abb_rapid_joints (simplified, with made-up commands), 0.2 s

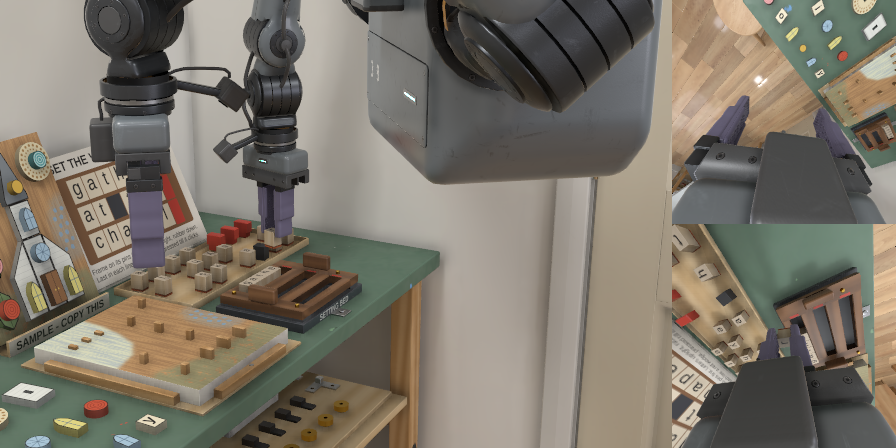R joints -14 123 -68 119 -4 3 -116, 122 -595 92, 0 -1 -100, -61 79 0, 19. L joints 138 -7 -122 119 -35 26 -146, 317 -46 268, 0 0 -100, 0 -100 0, 94. Torso joints 591. Base. Camera 319 927 587, -18 -94 -31, -98 19 0
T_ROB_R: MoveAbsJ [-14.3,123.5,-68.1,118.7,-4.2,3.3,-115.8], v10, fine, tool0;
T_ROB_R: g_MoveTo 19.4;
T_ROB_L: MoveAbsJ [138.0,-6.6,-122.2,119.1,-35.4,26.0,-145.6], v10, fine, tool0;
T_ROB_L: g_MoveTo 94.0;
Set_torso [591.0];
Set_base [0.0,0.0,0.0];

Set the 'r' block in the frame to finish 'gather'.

T_ROB_R: MoveAbsJ [-16.3,122.9,-68.0,120.9,-2.3,0.6,-127.2], v150, fine, tool0;
T_ROB_R: g_MoveTo 0.4;
Set_base [0.0,0.1,0.0];
